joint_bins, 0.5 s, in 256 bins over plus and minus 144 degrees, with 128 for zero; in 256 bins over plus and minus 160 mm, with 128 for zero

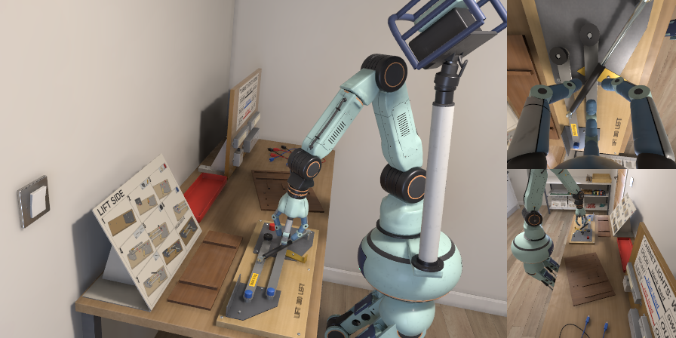R joints -34 11 127 -17 33 -101, 318 200 87, 10 -4 -99, -85 52 -10, 35, tips 0 -25 147, 22 13 147, -22 12 147. Torso joints 268. Base. Camera 247 1396 784, 15 -91 -38, -98 -20 9

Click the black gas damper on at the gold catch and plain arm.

132 118 127 132 138 119 63 128 128 128 128 128 128 128 128 128 128 128 128 128
